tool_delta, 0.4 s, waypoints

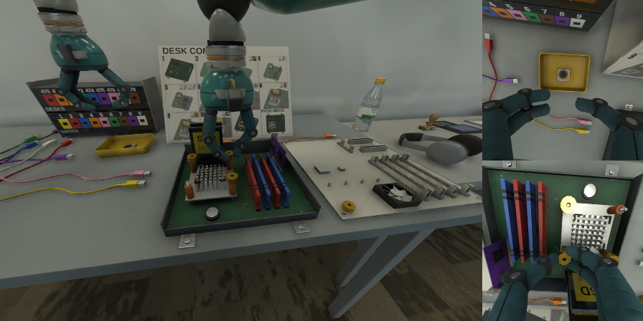R -22 164 288, 0 100 1, -97 0 -25, 8, tips 0 -13 145, 12 12 146, -12 12 146. L -337 110 408, -3 100 9, 98 1 20, 33, tips 0 26 130, 12 -24 131, -12 -25 131. Base. Head -8 33. Camera 236, 0 54 84, 100 0 0

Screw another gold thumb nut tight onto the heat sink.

R501500500500500532502t500498500i500502500m500502500 L500500500500500500499t500500500i500500500m500500500 B500500500
